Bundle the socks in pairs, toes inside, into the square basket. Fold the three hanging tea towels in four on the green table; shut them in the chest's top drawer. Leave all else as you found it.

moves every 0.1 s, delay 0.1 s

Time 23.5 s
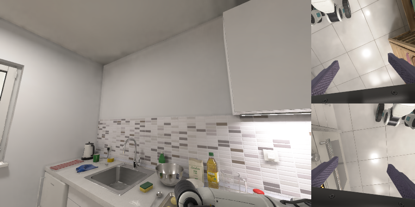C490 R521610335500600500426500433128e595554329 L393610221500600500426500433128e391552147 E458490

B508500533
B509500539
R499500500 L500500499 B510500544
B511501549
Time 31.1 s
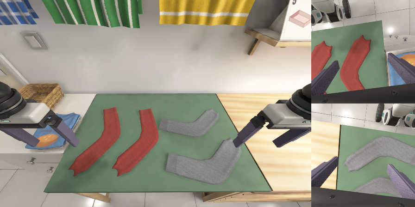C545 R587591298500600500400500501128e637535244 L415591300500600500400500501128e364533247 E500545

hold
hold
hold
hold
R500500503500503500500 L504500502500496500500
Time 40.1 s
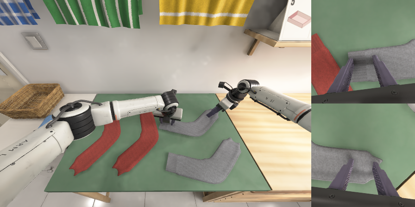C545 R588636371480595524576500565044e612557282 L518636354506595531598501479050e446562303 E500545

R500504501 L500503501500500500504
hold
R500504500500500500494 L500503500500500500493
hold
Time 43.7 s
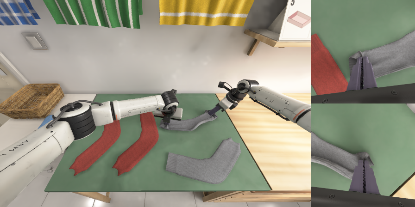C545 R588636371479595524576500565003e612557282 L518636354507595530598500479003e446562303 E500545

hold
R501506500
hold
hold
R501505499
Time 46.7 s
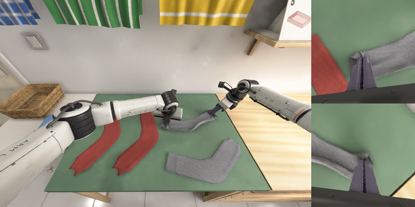C545 R588636371479595524576500565003e612557282 L518636354507595530598500479003e446562303 E500545

hold
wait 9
R499499494 L503499497
R496493489499499499500 L508493493
R495488487 L511487491
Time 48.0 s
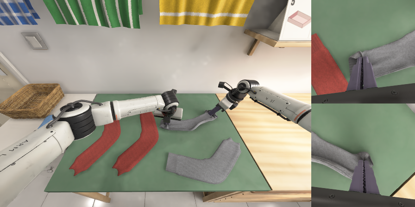C545 R587636369480595523576500565003e614557280 L519636353506595530598500479003e447561302 E500545

R495485488 L510484491
R497480487 L506480489
R499475487 L502475487
R500472486 L500472486
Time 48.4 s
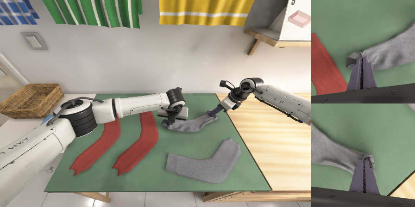C545 R586628363480595523576499566003e620553275 L522628348506595531598500479003e446557304 E500545

R500472486 L500473486
R500472486 L500473487
R499473486 L500473486
R499472487 L500472486
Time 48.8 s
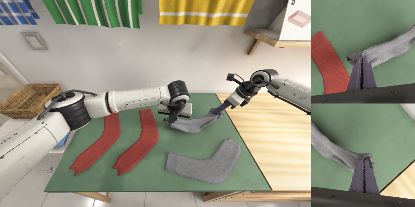C545 R586615357480595523575500566003e625548270 L522615342506595531598500479003e444552305 E500545

R501474485499500500500 L500475485
R503484478498500499500 L502484478498500501500
R503493471497500498500 L504493471497500501500
R504497468497500498500 L505497468497500501500
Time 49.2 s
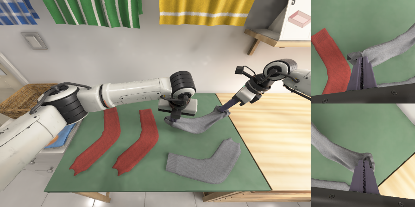C545 R586606349482596522576500565003e629544264 L523606333506595529598500479003e445549306 E500545

R504497468497500498500 L505498468497500501500
R504497468497500498500 L505498468496500501500
R505497468497500498500 L504497467496500501500
R505497468497500499500 L504497468496500501500
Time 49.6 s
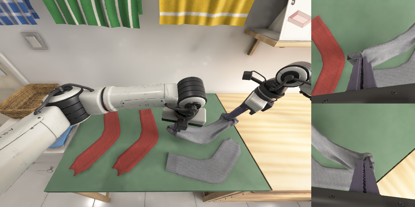C545 R588604334485597519576499565003e633542254 L525605319505597525598500479003e447550306 E500545

R505497468497500498500 L505497468497500501500e509495500
R505497468497500498500 L505497468497500501500e509489501
R504497468497500498500 L505497468496500501500e510486501
R504497467497499498500 L504497467496500501500e509485501
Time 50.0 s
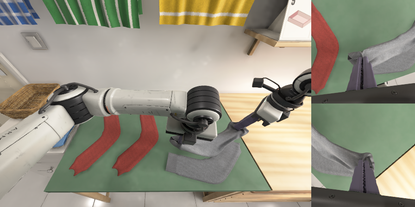C545 R590603320488598515576499565003e636538244 L527603304504598520598501479003e452546306 E500545

R505497467497500498500 L504497468496500501500e512492499
R505497468497500498500 L505497468496500500500e513495498
R504497471497500498500 L505497470497500500500e511489499
R502498482 L502499482e506488500
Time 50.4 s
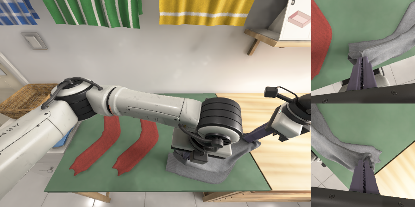C545 R592601306491599512576499566003e638534233 L529602290503599515598500479003e457542305 E500545

L500500494499500501500
hold
hold
R500500500
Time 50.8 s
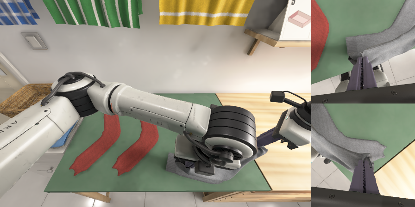C545 R592601303491599510576500565003e638534232 L529602287502599514598501479003e458540305 E500545

R500504500 L500504501
R500514501 L500514502
R500523501 L501522502499500499500
R500525502 L501524502
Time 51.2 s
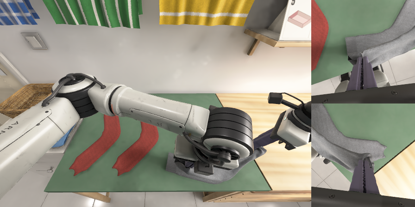C545 R592605303491599510576500565003e638535233 L529606287502599514598501479003e457543305 E500545

R500525502 L500524502
R500525501 L500524502
R499524503500500501500 L500524504
R500523508 L500523508
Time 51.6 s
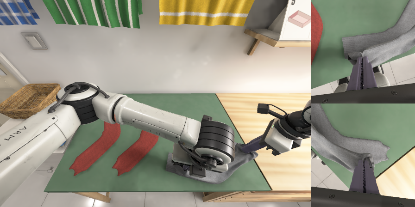C545 R592617303491599510576500565003e638537235 L529617288503599513598500479003e456548305 E500545

R500523511 L500522512
R500522513 L500522513
R500519512 L499520512
R500514509 L500515508
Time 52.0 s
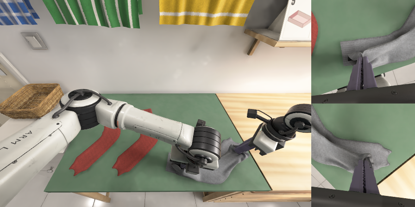C545 R592627308490599510576501565003e637541241 L529627293503599513598500479003e455553304 E500545

R500511506 L500511506
R500510505 L500509505
R500509506 L500509505
R500509506 L501510506
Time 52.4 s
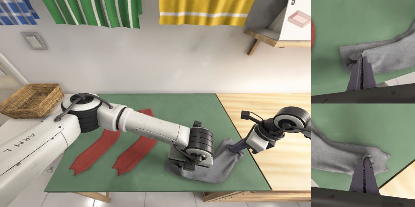C545 R592632311491599510576501565003e636543244 L529632296503599513598500479003e454555303 E500545

R500508504 L500508505
R500504502 L500504502
hold
hold
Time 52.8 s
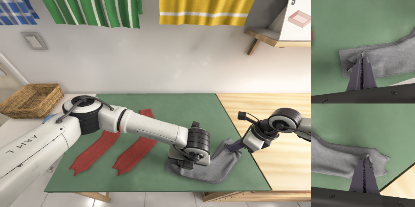C545 R592634313491599510576501565003e636544245 L529635298503599513598500479003e454556303 E500545

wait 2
R498501503 L500500502
R497502506501500499510 L499501504500500500509
R500501506 L497501504
R504500504500500500522 L495501502500500499521
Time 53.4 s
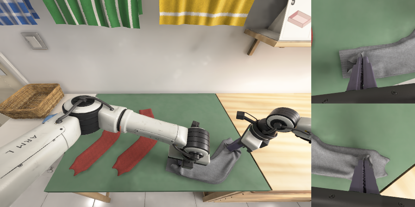C545 R591635314491599511576500565003e635545247 L529635299503599513598500479003e454556303 E500545

R505500504e500496502 L494500502
R505500505500500500534 L493500502500500500532
R505500505 L494500501
R504500503500500500512 L494500501500500500512
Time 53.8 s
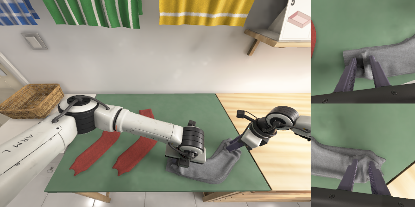C545 R594635316491599510576500565037e635545248 L526635300504599513598499479036e451556304 E500545

R504500504 L494500502
R505500505500500500512 L494500502500500500512
R505500504 L493500501
R504500504 L494500501
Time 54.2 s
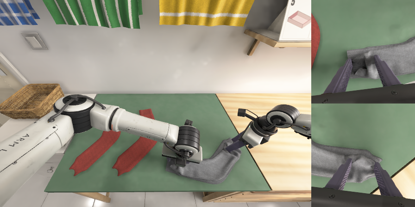C545 R596635318491599510576500565061e635545248 L524635300504599513598499479060e447555304 E500545

R503500502 L497500501
L499500500
R500500500
R500498500500500499505 L500498500500500501506
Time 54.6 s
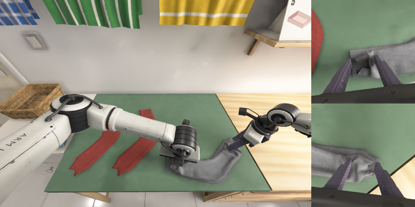C545 R597635319491599510576500565061e635545248 L522635300504599513598499479060e447555304 E500545

R500489500498500498500 L500489500498500501500
R500479500497500497511 L500479500495500501511
R500474501496500496500 L499474500494500501500
R501474501495500496506 L498474500494500501517
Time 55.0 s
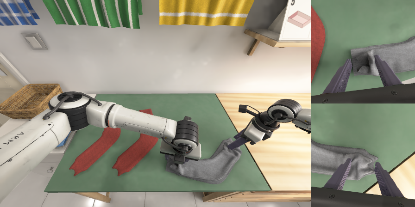C545 R597629319494600507576499565072e634544250 L522629300502600509598500479060e446552305 E500545

R501474501495500496500 L499474500494500501500
R500476500495500496500 L499476500494500501500
R500486500 L499486500
R500496500 L500496500
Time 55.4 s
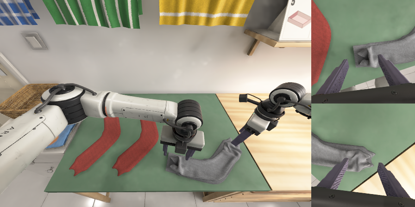C545 R597618319500600501576500566077e633543254 L522618300501600500598499479077e446548306 E500545

hold
hold
R502505501499500500497 L485486506500499501493
R504511502499500501494 L471471510500499501487
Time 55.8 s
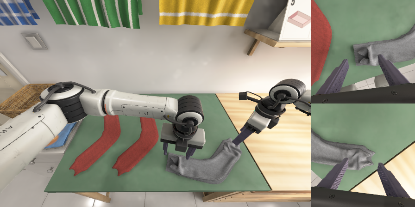C545 R597618319500600500576500565077e633543254 L521617301501600500598499479077e444546307 E500545

R503513502499500502500 L466466511500500501500
R503512501498500502495 L465468510500501501490
R504512501498500502500 L462478509500503501500
R503512501 L457489508499506501500
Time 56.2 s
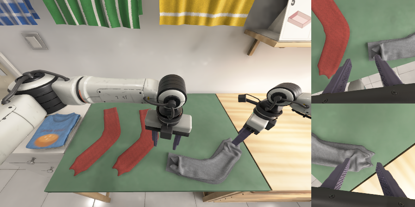C545 R598623320497600497576504565069e633545255 L506603306500600501598500478062e428539307 E500545

R502512500 L455494507499507501500
R500511500500500500500 L456494507500506500495
R500511500 L456493507500506500500
R500511500 L456494507499507501500
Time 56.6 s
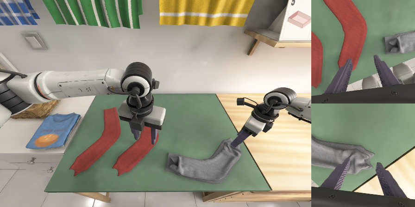C545 R599628320497600496576505565069e632546256 L486599309500600501595500469057e409538301 E500545

R500511500 L456494507499507501500
R500511500 L456493507500507501496
R500511500 L455493507500507501500
R500510500 L456494507500506501500
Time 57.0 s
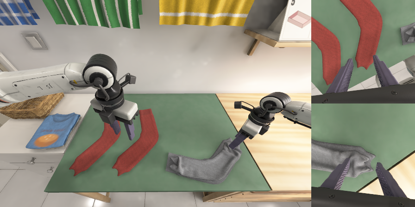C545 R599633320497600497576505565069e632548256 L466596312500600500591500458053e392537291 E500545

R500506500 L456494507500506500500
L459494506500506500500
R500500500 L475497503500504501500
L492499501500501501497
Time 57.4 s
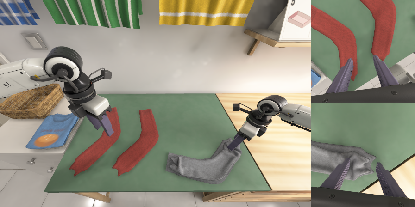C545 R599636320497600497576505565069e632548257 L448594315500600500587500451053e381536281 E500545

hold
hold
hold
hold
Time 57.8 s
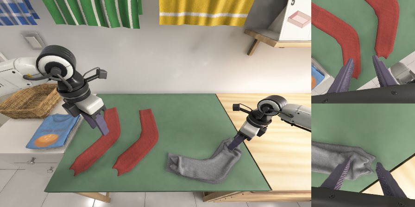C545 R599636320497600497576505565069e632548256 L447594315499600500587501450050e381536281 E500545

hold
R500501500
R500502500
R500504500
R500504500
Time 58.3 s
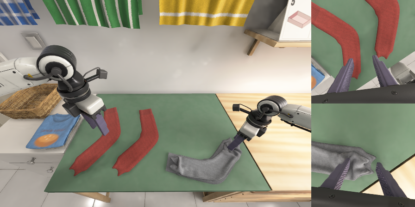C545 R599637320497600497576505565069e631549257 L447594315499600500587501450050e381536281 E500545

R500504500
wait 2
R500502500
hold
R500503500
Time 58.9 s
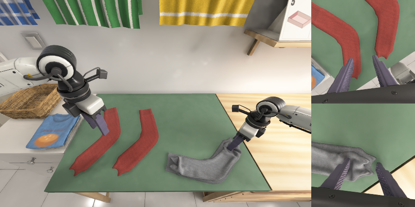C545 R599638320497600497576505565069e631549257 L447594315499600500587501450050e381536281 E500545

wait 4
R499503499500500500491
R497503498500500501500
R496503496500500501482
R495503495
R496503496500500500485
R496503496
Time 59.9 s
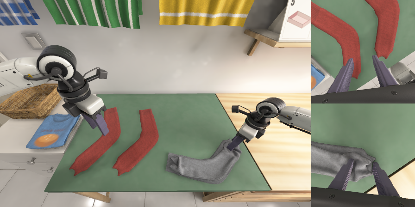C545 R598638319495600496575506565043e632549256 L447594316499600500587501450050e381536281 E500545

R497503497500500500490
R496504496
R497504497500500499493
R496503496
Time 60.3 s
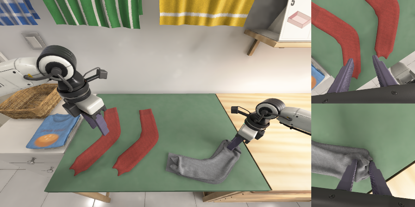C545 R596637318495600496575506565026e632549256 L447594316499600500587501450050e381536281 E500545

R497504497500500500490
R496503496500500500500
R497504497501500499493
R496504496500500500500
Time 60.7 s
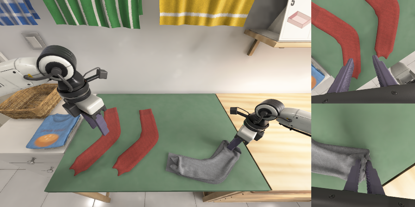C545 R594637316496600496575506565009e632549255 L447594316499600500587501450050e381536281 E500545

R497504496
R496504495500500500495
R495504495
hold
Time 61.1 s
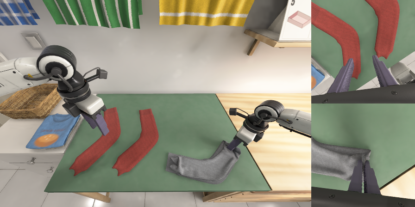C545 R593637315496600498576504565005e632549255 L447594315499600500587501450050e381536281 E500545

hold
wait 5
R499497498501500498500
R497493496502500497500
R496489495503500495500
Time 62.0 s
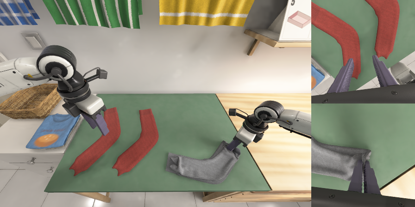C545 R593636315498600499576502565005e632548254 L447594315499600500587501450050e381536281 E500545

R495485496505500494500
R493484495507500493500
R492486493507500492500
R490488492507500491500
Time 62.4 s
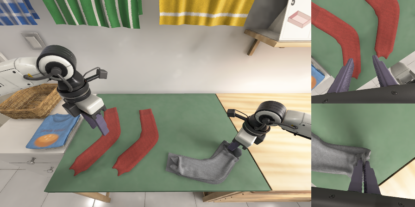C545 R590630312508599507575489565005e633547252 L447594315499600500587501450050e381536281 E500545

R489489491507500491500
R488491489507500491500
R487494488507500492500
R486498488507500492500
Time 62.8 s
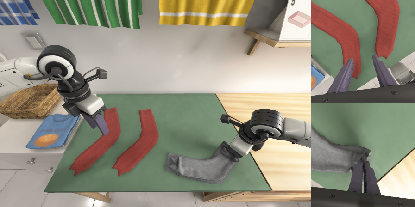C545 R585625308521596518573472563005e632549255 L447594315499600500587501450050e381536281 E500545

R487501489507500491500
R487504489507500492500
R487506489506500493500
R488508490506500493500
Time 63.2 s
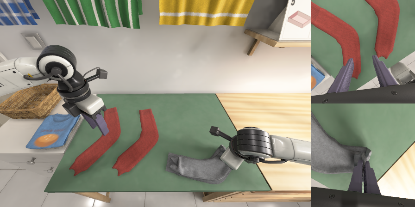C545 R579626303533590529568456559005e627556262 L447594315499600500587501450050e381536281 E500545

R489510492505500493500
R491510493504500495500e485513516
R493510494504500496500e488507515
R495509496e490503512
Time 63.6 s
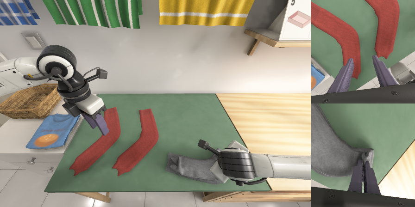C545 R574630299540584535564446555005e620563269 L447594315499600500587501450050e381536281 E500545

R497508497501500498500e494503508
Re496502504
hold
hold
